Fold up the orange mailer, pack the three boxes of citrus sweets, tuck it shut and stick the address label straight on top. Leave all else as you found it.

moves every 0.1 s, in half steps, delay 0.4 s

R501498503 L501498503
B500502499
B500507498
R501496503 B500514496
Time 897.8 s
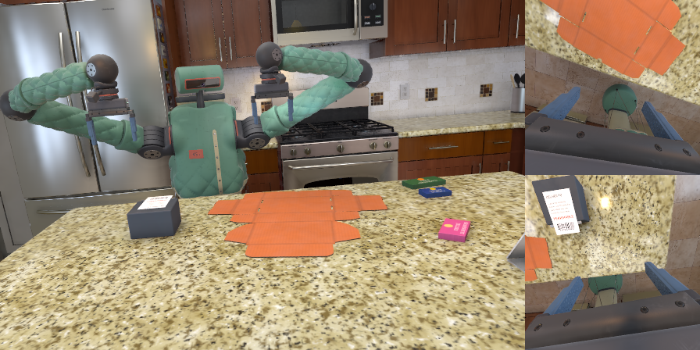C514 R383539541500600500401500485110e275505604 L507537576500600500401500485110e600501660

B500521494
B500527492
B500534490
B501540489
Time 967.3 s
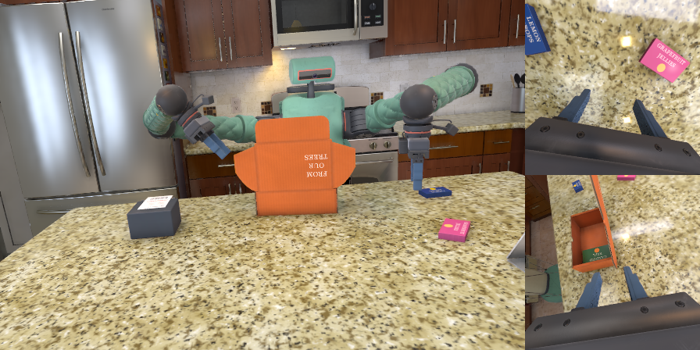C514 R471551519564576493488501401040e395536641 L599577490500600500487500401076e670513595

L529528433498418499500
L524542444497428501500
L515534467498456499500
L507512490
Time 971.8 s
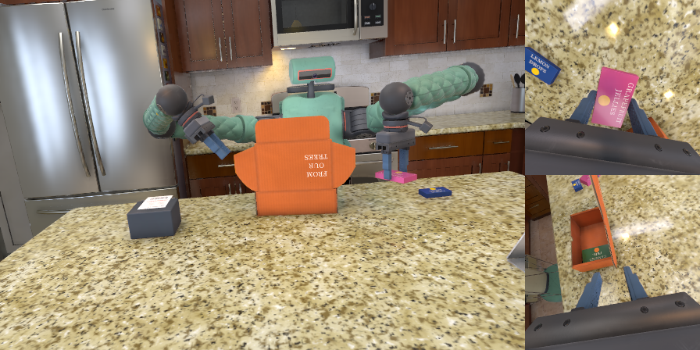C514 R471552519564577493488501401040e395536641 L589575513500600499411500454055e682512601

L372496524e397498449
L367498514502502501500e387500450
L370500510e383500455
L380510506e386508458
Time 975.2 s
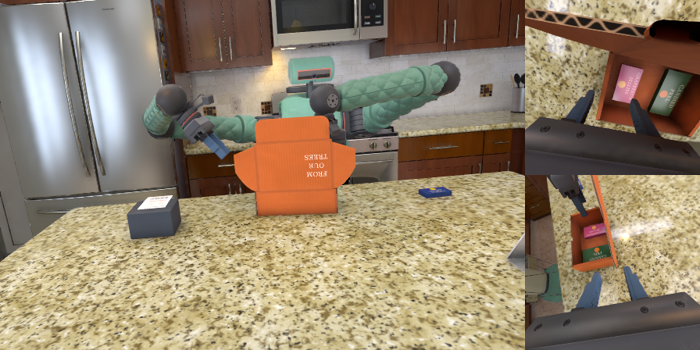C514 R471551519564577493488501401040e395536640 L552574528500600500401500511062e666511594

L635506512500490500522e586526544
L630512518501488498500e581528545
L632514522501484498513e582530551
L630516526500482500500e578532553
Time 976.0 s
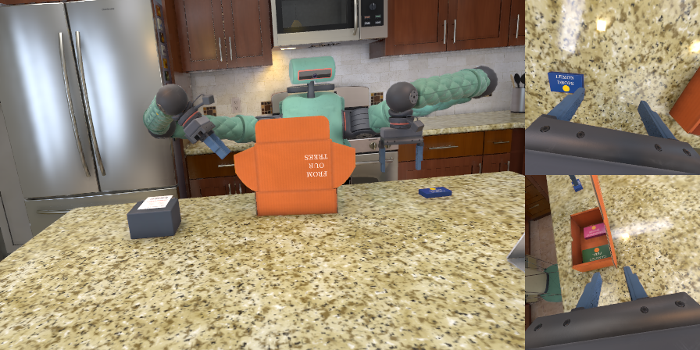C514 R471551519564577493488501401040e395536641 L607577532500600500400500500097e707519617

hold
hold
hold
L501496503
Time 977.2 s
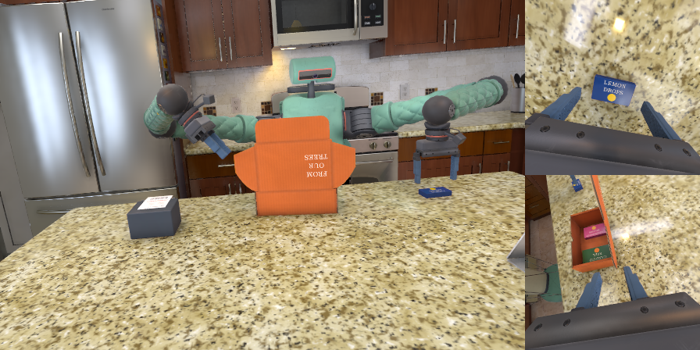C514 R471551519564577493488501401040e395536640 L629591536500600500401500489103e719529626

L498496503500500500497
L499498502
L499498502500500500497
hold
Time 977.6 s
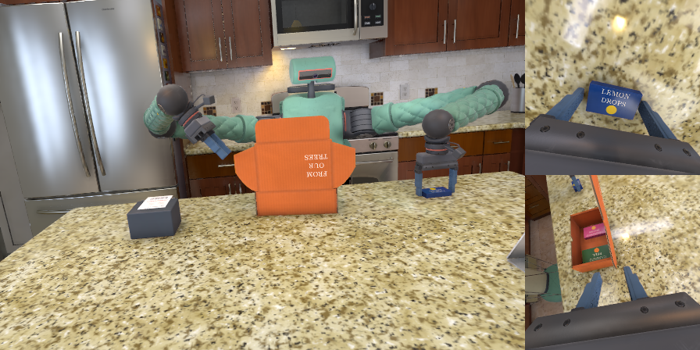C514 R471551519564577493488501401040e395536640 L630598536500600500401500489097e720531626

L501496503500500500497
hold
L501496503500500500497
L499496502
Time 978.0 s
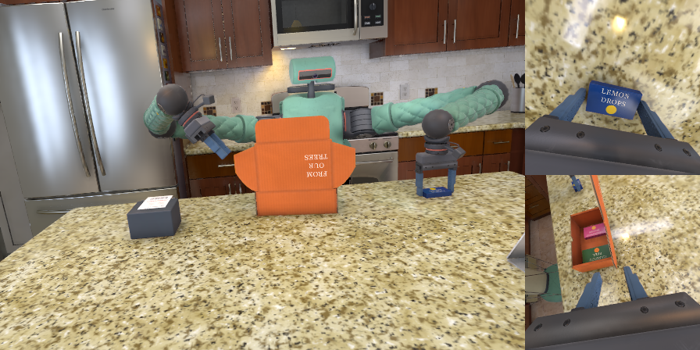C514 R471551519564577493488501401040e395536640 L629598536500600500401500489091e719531626

L499496502500500500497
hold
L499498502500500500497
hold
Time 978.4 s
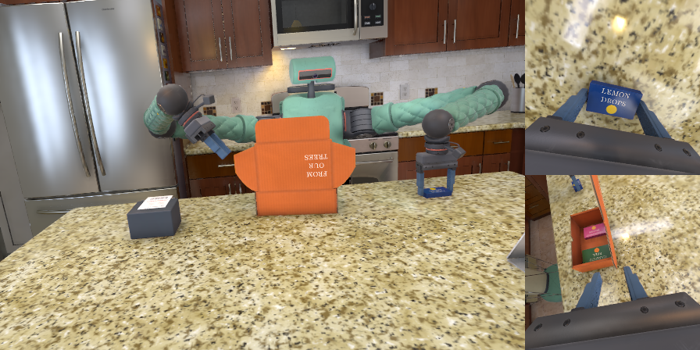C514 R471551519564577493488501401040e395536640 L630598536500600500401500489085e720531626

hold
hold
hold
hold
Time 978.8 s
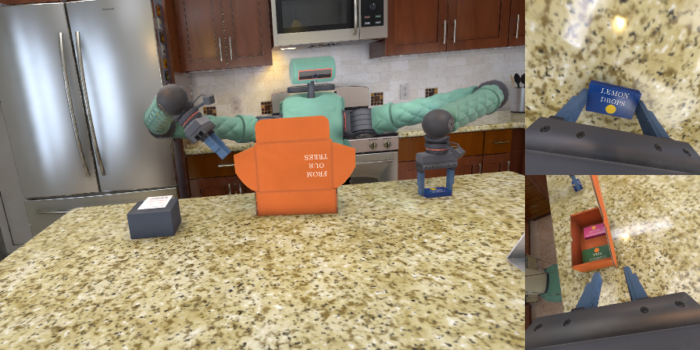C514 R471551519564577493488501401040e395536640 L630598536500600500401500489081e719531626

L499452502500498500500e487482491
L492410502500492500500e481464492
L461402497499468502500e462454474
L428428492500440500500e441454452
L404452485500422500500e423456438
L396472482500416500500e416460435
L396478482500412500500e412460438
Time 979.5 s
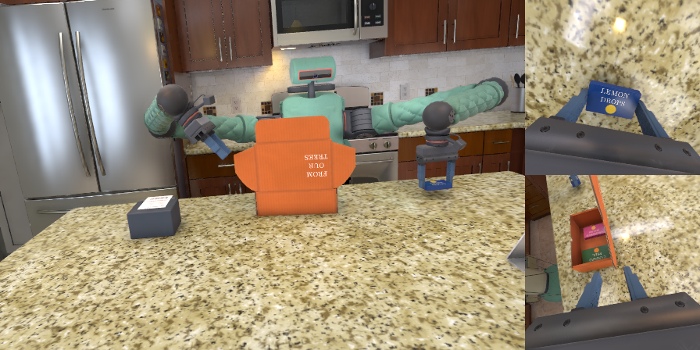C514 R471551519564577493488501401040e395536641 L628586536500600500401500484081e717525625

L395476484500410500500e408462440
L392476487500414500500e403462444
L384478489499418502500e394464442
L376482493499438502500e393472444
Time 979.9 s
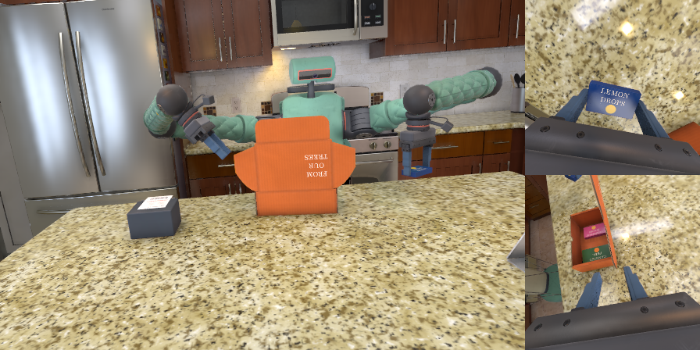C514 R471552519564577493488501401040e395536640 L608578532500600500426500433081e702514615

L376490501500462500500e393480447
L376494508500482500500e392488449
L374496511e390494452
L376498512e391500455
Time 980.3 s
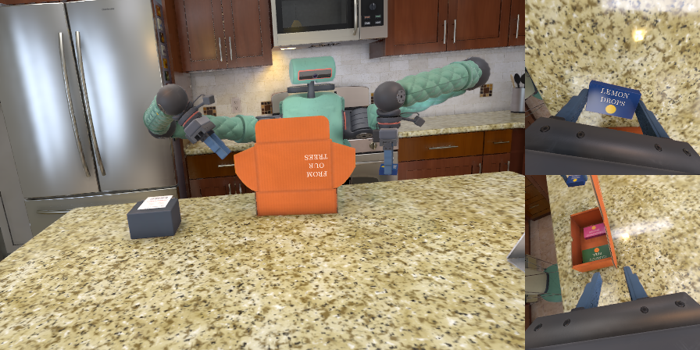C514 R471551519564577493488501401040e395536641 L588574529500600500471500404081e688507607

L376498512e388502458
L380498513e388506462
L380500513e385510466
L386508507
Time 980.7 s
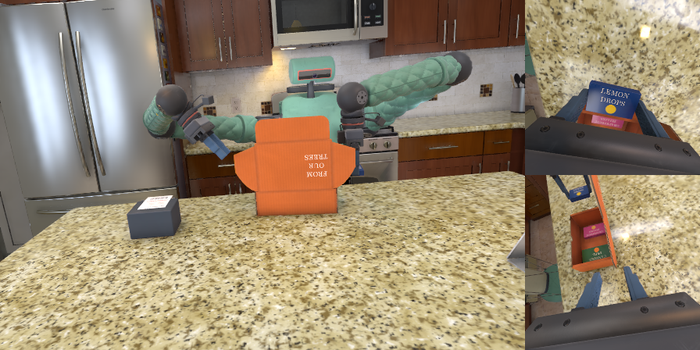C514 R471552519564577493488501401040e395536641 L561573529500600500489500401081e667502599

L406516499
L445514499
hold
L503496502
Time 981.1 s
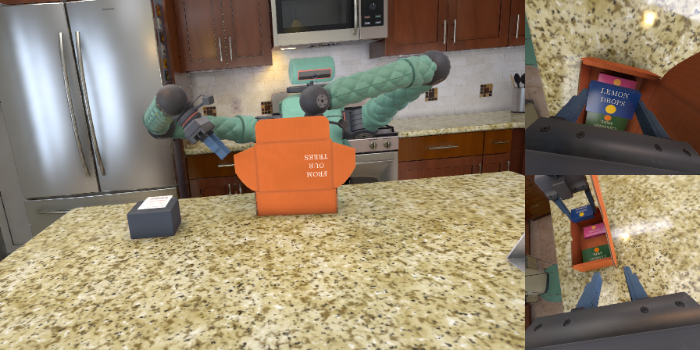C514 R471552519564577493488501401040e395536641 L534574532500600500489500401081e645500592

hold
L501504503
L500534500
L501566498
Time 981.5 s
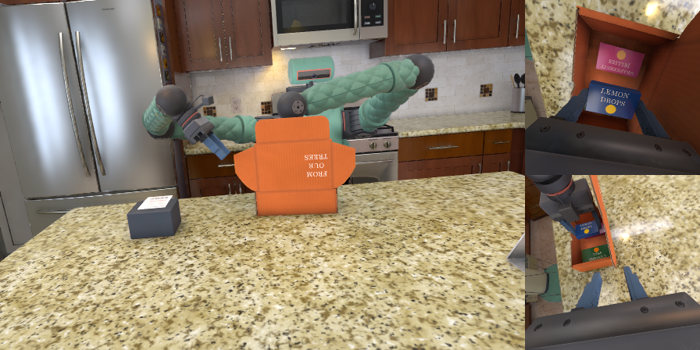C514 R471552519564577493488501401040e395535640 L521576531500600500489500401081e634502589

L504584498e481546478
L503580499
L502554501
L502530501499500502507
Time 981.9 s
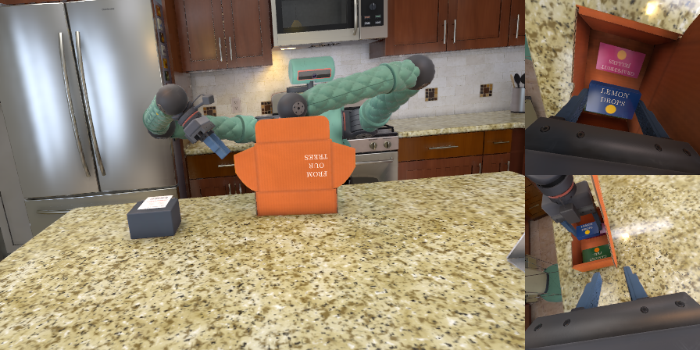C514 R471551519564577493488501401040e395536641 L521579531500600500489500401081e633504588

L503508502
hold
hold
hold
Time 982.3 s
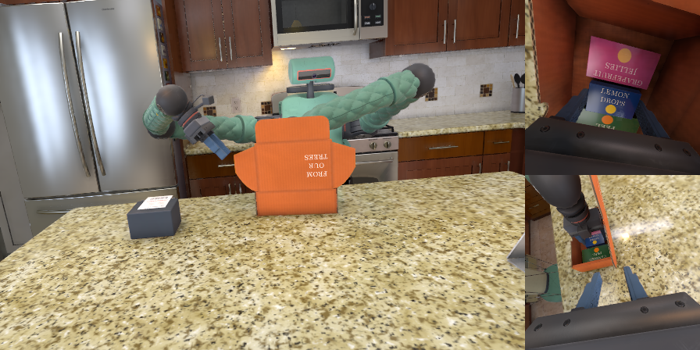C514 R471552519564577493488501401040e395536641 L521596531500600500488500401081e633511585

hold
L501452503
L502408501
L506386502e491466513
L517394504500500500497e498470513
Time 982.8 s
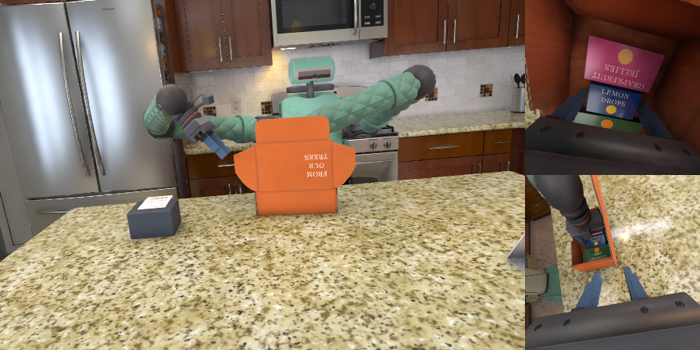C514 R471551519564577493488501401040e395536641 L521597531499600500489500401088e633511585

L544406499501500506500e530482513
L572426493502500511500e563498511
L590436491503500514497e580506513
L592436493503500514500e579508515
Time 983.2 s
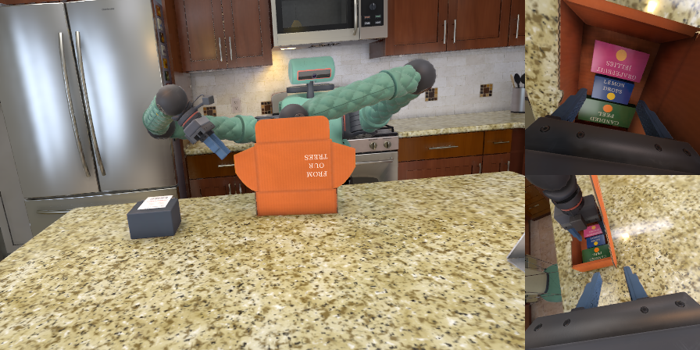C514 R471551519564577493488501401040e395535641 L521580531499600500489500401088e635503589

L590440496504500512497e574510516
L588438495502500511500e570512518
L589436493501500513497e569514520
L587438486503500514500e563518518
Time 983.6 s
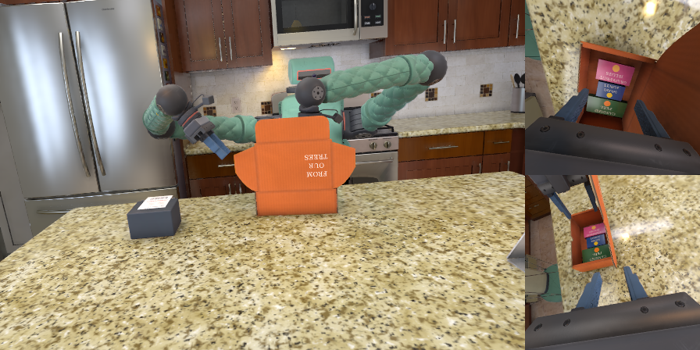C514 R471551519564577493488501401040e395536640 L536564529492600501488500401082e653500594

L572446462504500519497e539528503
L548456436504500522500e510538485
L515474414504500522500e473544465
L491486410504500522500e450544456
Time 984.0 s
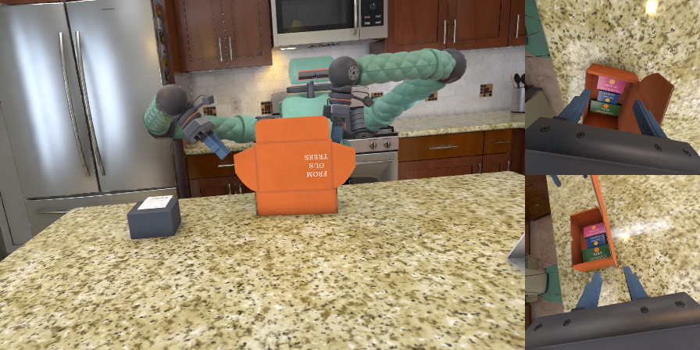C514 R471552519564577493488501401040e395536641 L554551527482598502488500401076e670501601

L487494441502500516500
L495496482
R505490506500500500500 L502492504499498502497
R505492506 L505494506500498500496
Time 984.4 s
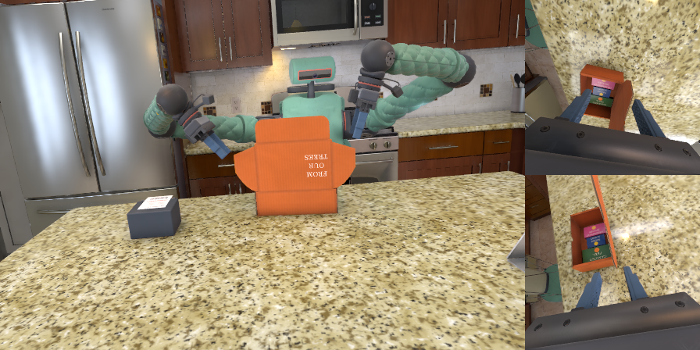C514 R471551519564577493488501401040e395536641 L562544513467594505488502401073e670507597

hold
L500500500500500500497
hold
L502498501500500500497
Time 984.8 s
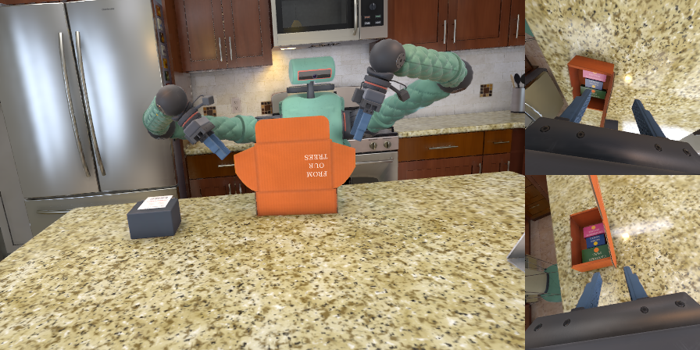C514 R471551519564577493488501401040e395536641 L561543507463593506489502401073e669508596

R502494504 L504496505
L504496505500500500497
hold
L502498501500500500497
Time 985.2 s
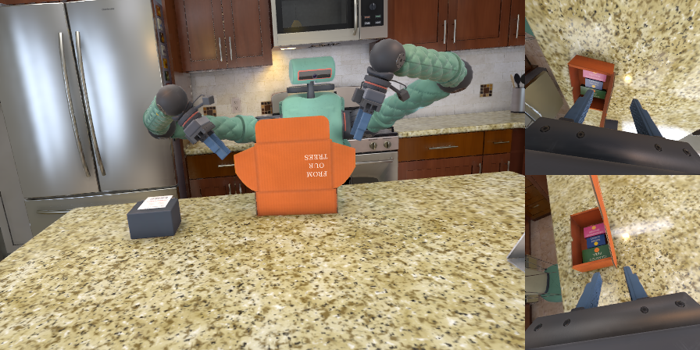C514 R471552519564577494488502401040e395536640 L561544507463593506489502401066e669509596

hold
L502498501500500500497
hold
L502496504499500502497
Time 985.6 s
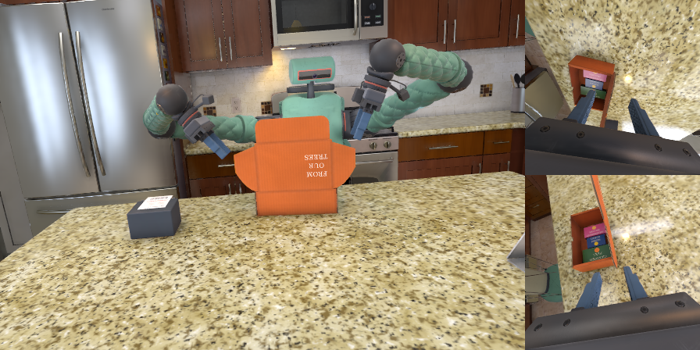C514 R471551519564577493488501401040e395536641 L561544507463593506489502401057e669509596

hold
L503498502500500500497
hold
L502498501500500500497
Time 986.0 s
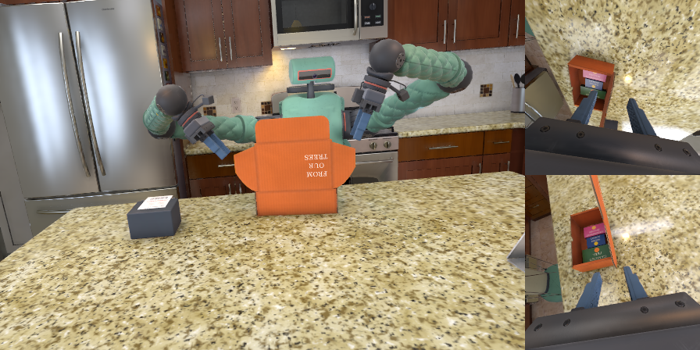C514 R471551519564577494488501401040e395536641 L561544507463593506489502401051e669509596

hold
R503496502500500500491 L503496502500500500486
R516510498 L497512505
R533532494500500500482e520516470 L487538505498500499491
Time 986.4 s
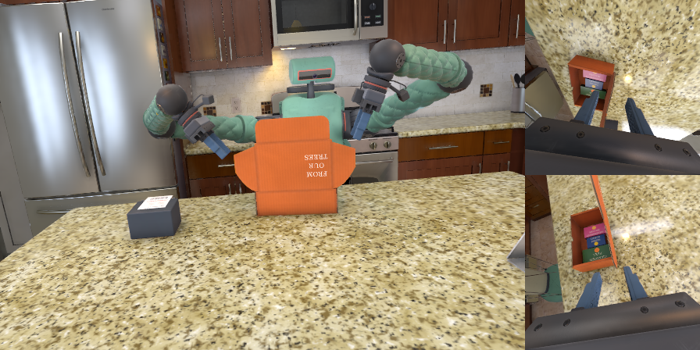C514 R471551519564577493488501401040e395536641 L561544507463593506489502401048e669509596

R546548490e524520465 L481558504
R548552489499498502493e524520468 L478562504499500502493
R536538493 L485546504
R520516499500500500494 L494520505500500500494
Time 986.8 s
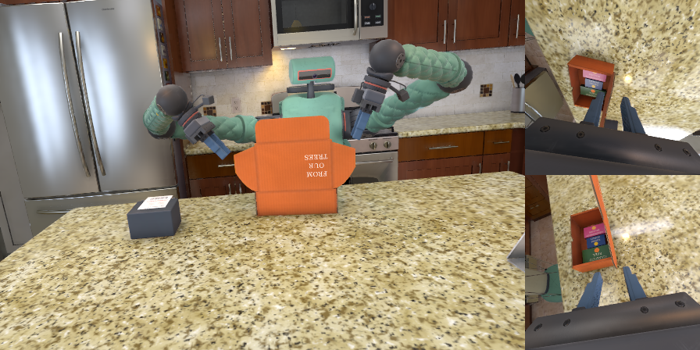C514 R473553519564576494488502401022e395537639 L560546508463593506489502401022e669510595

hold
R501494506498500499492 L501494506500500500493
L503496502
R502496501500500500500
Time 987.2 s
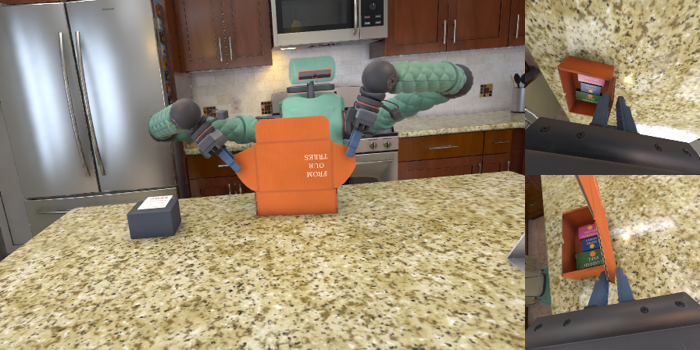C514 R481563516564577494489501401008e397539636 L556558508463593505489501401007e668514594

R502496504500510500500 L505498503499490502500
R505496511500524500500 L505496511500474500500
R508496520500546500500 L503496521500454500500
R511496527499566502500e466474550 L498496528500434500500e511464522
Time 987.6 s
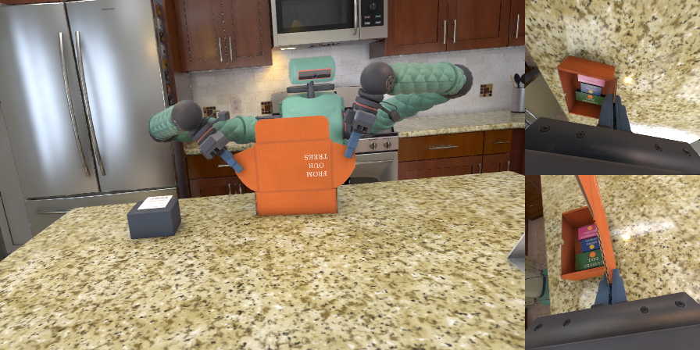C514 R481563517564576494489501401002e397539637 L555557508463593505489501401002e668513594

R514496529499576502500e472458551 L494496530500424500500e505450525
R518496527502572501500e488452535 L491496528500428500500e488446521
R520496521502568501500e502448518 L490496522501432498500
R522498517502568501500e514444505 L487498520501432498500
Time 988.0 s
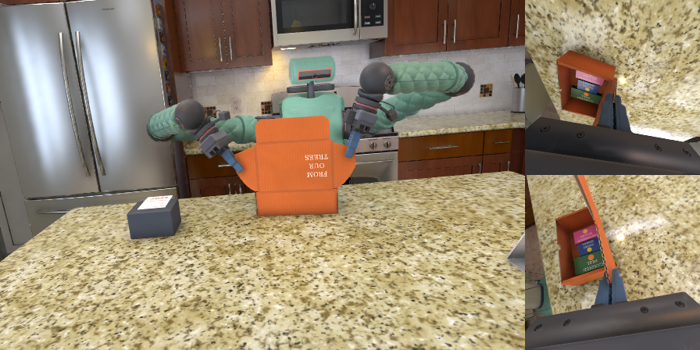C514 R482563519561577478465501406002e390536646 L556557511463593496513501401002e673508598

R524496514502566501500e526440491 L485496519500432500500
R527496514502564501500 L483496518500434500500
R528496512502566501500 L480496515501432498500
R529498507502568501500e550480444 L478496514501432498500
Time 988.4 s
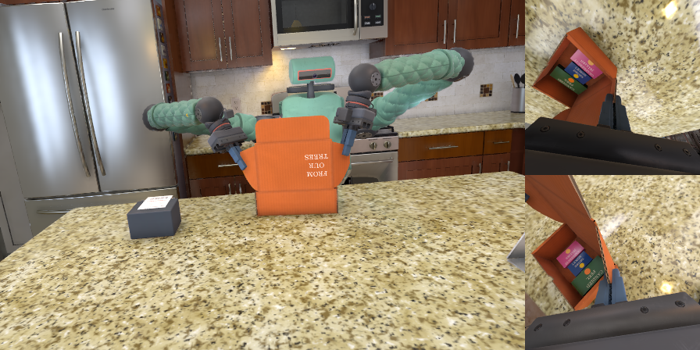C514 R485563524541577451422501437002e388524654 L553557516470593478561501421002e671494605

R528498505499568502500e557488435 L477498513497432501500
R530502506494568501500e564480435 L478500511493432500500e426474495
R523506513483548500500e545484455 L487506520481452504500e462492491
R516514518467524502500e512508482 L498514528467476506500e506508495
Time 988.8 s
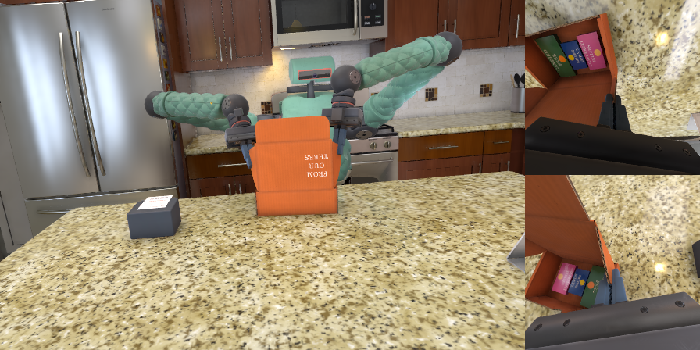C514 R489563526516577438403501475002e393515652 L550557519483593468589501455002e663484608

R506520526456506504500e484532499 L506520538455494506500e519504504
R503526528448498508500e477550499 L506528541448500506500e510496510
R499530526446496509500e478558493 L506534538446504504500e510514492
R500534522448496508500e486564485 L505538532447504503500e525554464
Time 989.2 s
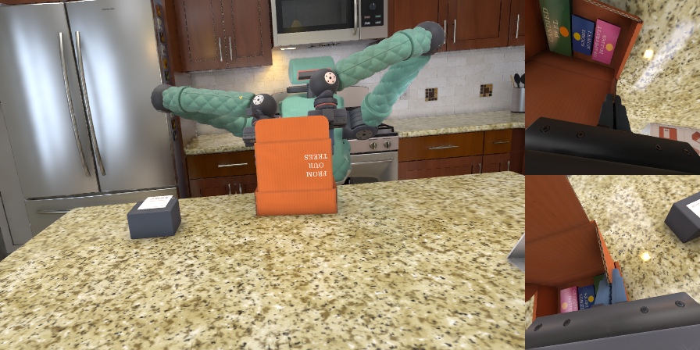C514 R494563527486572432402501520002e403510643 L545558521499590457600501498002e651475611

R500530514452492511500e485562487 L510536524451508501500e534582446
R499528512458486515500e482560495 L513534516457514495500e528572456
R499518509474488514500 L509522511473512494500e511540473
hold
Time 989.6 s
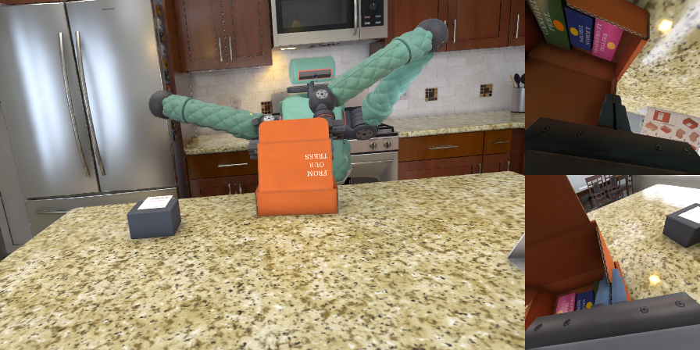C514 R495570533484539409402505519002e397520644 L546564530495565425600504498002e657477612

hold
L502498501
L503498499500500500510
L501498498500500500509
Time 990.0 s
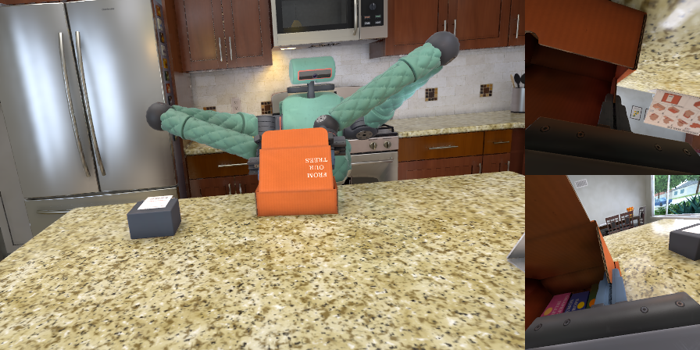C514 R494575535489513401401500511002e394528644 L548570533490542410599500489002e662485607

hold
hold
L503496502500500500511
L503496502
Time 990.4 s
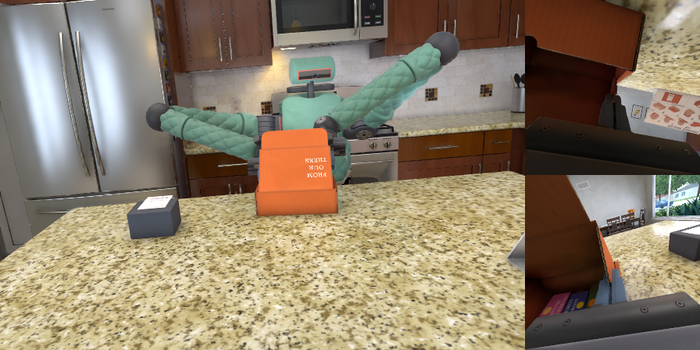C514 R494575536489513401401500511002e394528644 L548570533490543410599500489003e662485607

hold
hold
hold
L511482527501504498500
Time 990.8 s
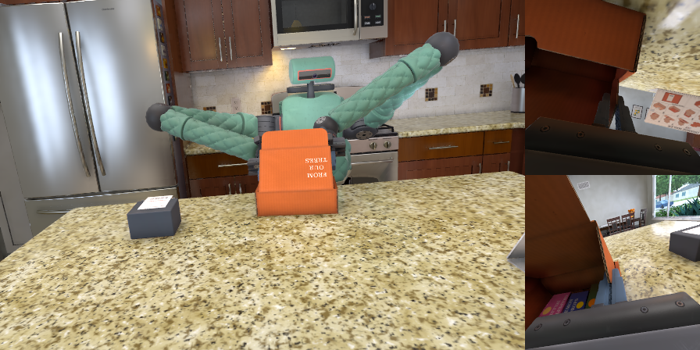C514 R494575536489514402401500511002e394528644 L548570533490544411599500489013e662485607

L521460562506510495505e534474535
L530448562513522487500e557460558
L534450535523538477500e565460568
R502498501 L537454513529546471508e564462573
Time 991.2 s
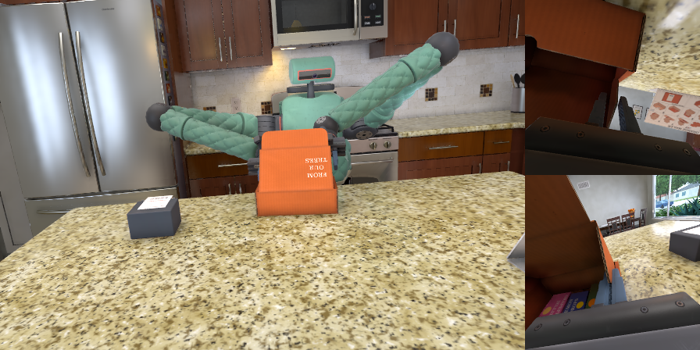C514 R494575535489514402401500511002e394528645 L548570535490544411599500488022e663485608

L527456504529546471500e540464561
L516458498527544475500e517470543
L508458496523540477500e511488520
L506458495523538477513e525530485
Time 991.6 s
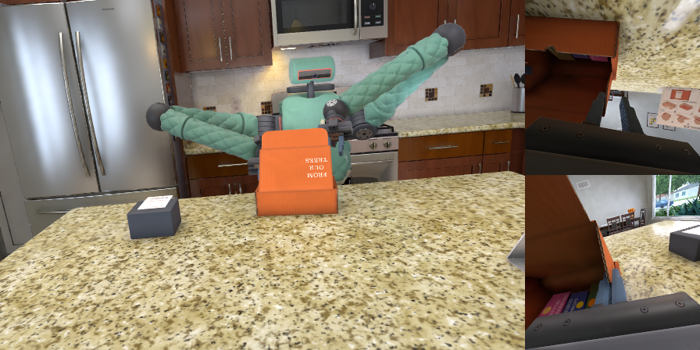C514 R494575536489514402401500511002e394528645 L555560543478559422593489465035e676475623

L494458491524542475500e525574445
L485452483528546473500e501576428
L479450481529546471514
L459446482531554468500
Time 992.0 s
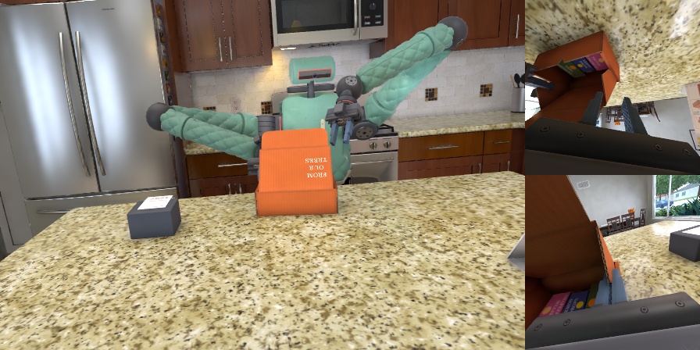C514 R494575536489514402401500511002e394528644 L556551542469575442576482437048e682473629

L439442480538564463500
L419462481538564463512
L404492485532556466500
L396516492527548470510e323528426
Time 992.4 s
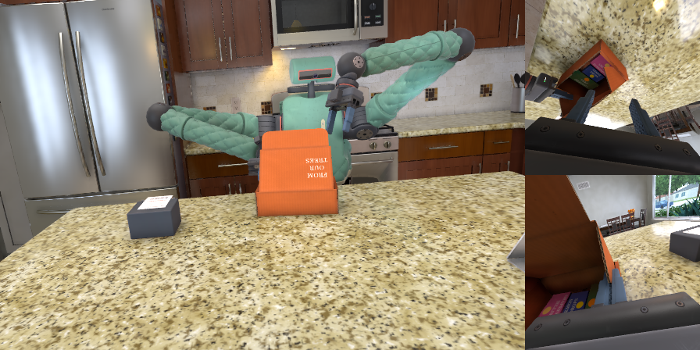C514 R495575535489514402401500511002e394528644 L552541538472591471545486412062e677483617

L396524497526546472500e319532440
L421526499519534479500
L462530503510516490500
L499530509
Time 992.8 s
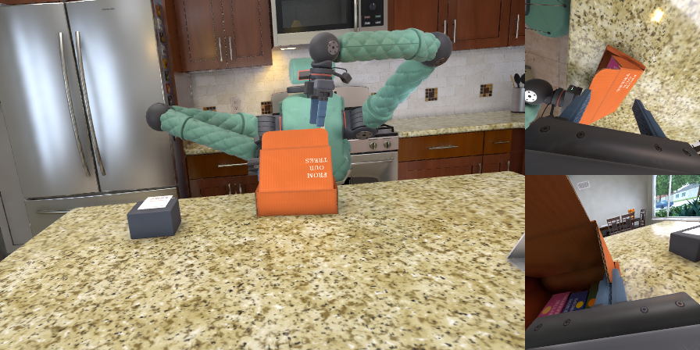C514 R494575535489513402401500511002e394528644 L535537534488599501508502400083e654485604

L512526518
L510528521
L503540521
L500550514
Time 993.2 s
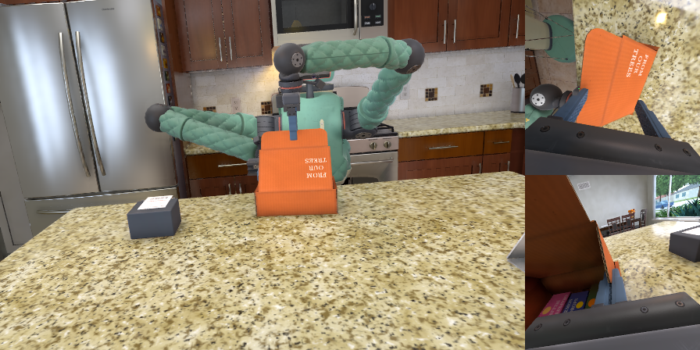C514 R494575535489513401401500511002e394528644 L521544534502599514489514402084e628489596

L499554504e492528483
L503552492497500501496e488528482
L501548484497500501500e482532480
L501538481497500501477e482532480
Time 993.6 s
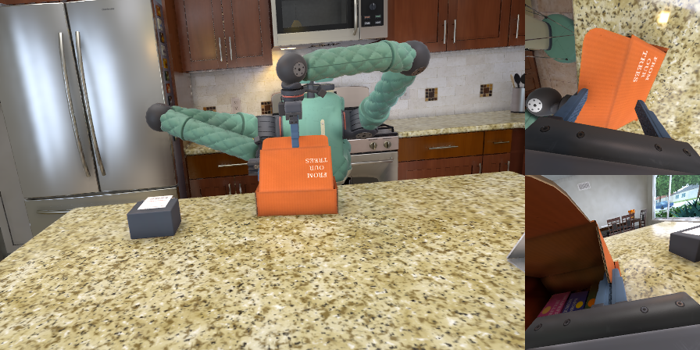C514 R494575535489513401401500511002e394528644 L522552538501599514489514402084e632492594

L500528483e481528482
L499522487500500500490e481526485
L500522483
R505496503501498498518 L500520486502498501497
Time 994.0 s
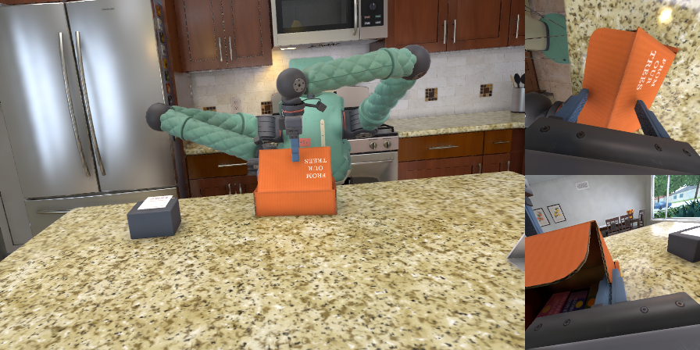C514 R494575535488513402401499512002e394528644 L522561535502599514489514402062e631496592

hold
hold
hold
R505494503501498498500 L502504504
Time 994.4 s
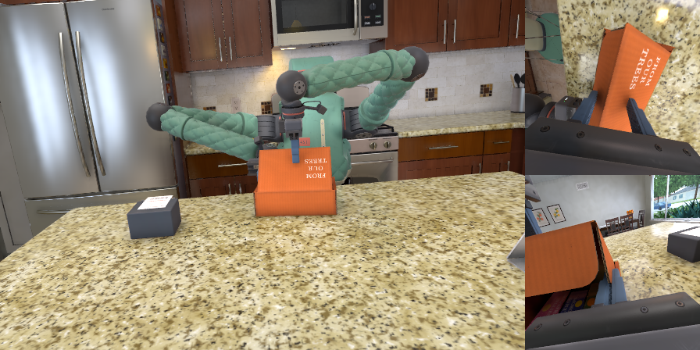C514 R494575535487513402401499513002e394528643 L522562533502599513488513402050e629497591

hold
hold
hold
R507490546
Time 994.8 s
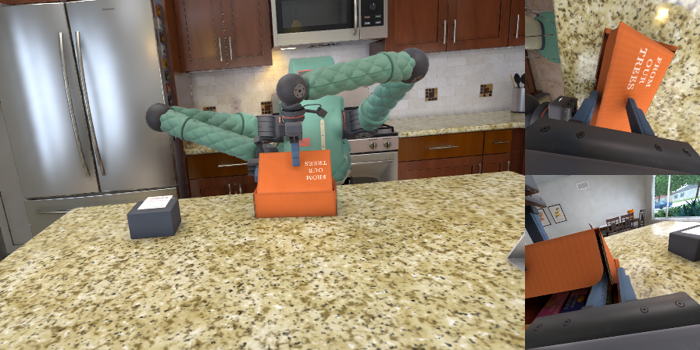C514 R494575535489514402401500511019e394528644 L522563532502599513489513402050e629497591

R505484585e479502527 L502504501500500500500
R474480589e459504557 L497508493494502501500
R432486558501498506500e443512584 L493514486489504502500
R399496516503494531500e439510597 L496522495479504503503
R388504487503488560500e442518596 L501530513471502504500
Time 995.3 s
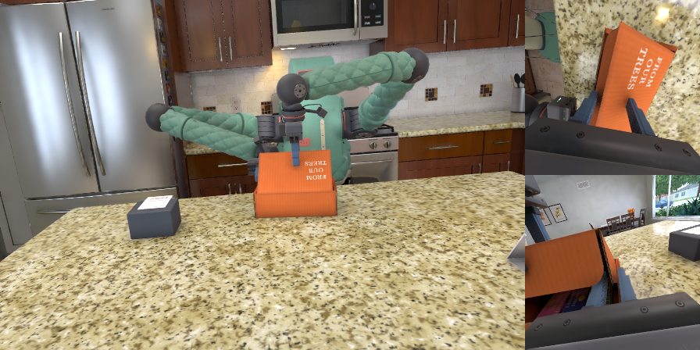C514 R494575538489514402401500511020e393528645 L522563532501599514489514402051e629497591

R385506473503482574500e445544595 L508534524469500506500
R385508473504482575503e449550593 L509536530475500505506
R383508473504482575500e459552586 L506532533494500501500
R384506475505482578500e467546577 L506530533516500498500
